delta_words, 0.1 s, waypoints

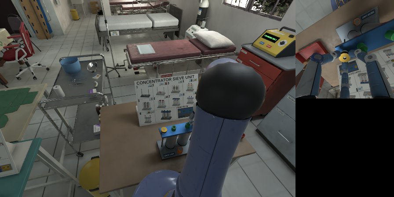R 251 563 421, -1 100 0, -73 0 68, 24, tips 0 -20 146, 18 9 146, -17 11 146. Base. Camera 761, 0 69 73, 100 0 0

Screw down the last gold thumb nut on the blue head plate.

R up 1 cw 56 close 14t500511495i486493493m513491493 B501500501
